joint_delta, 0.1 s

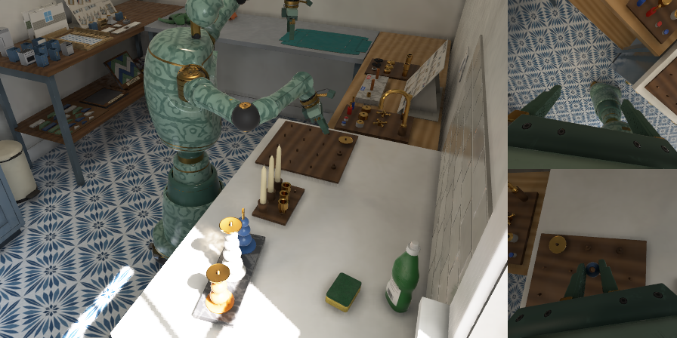R joints 97 56 -86 108 -142 93 32, 570 -290 137, 50 -5 -86, -11 -99 0, 25. L joints 143 47 -117 87 163 -125 79, 482 307 313, 1 0 -100, 0 -100 0, 110. Torso joints 329. Base. Camera 254 -1670 945, 2 81 -59, 100 -3 1

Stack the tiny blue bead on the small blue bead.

R516585510550524516461497 L500500500501500500500500 B500500500
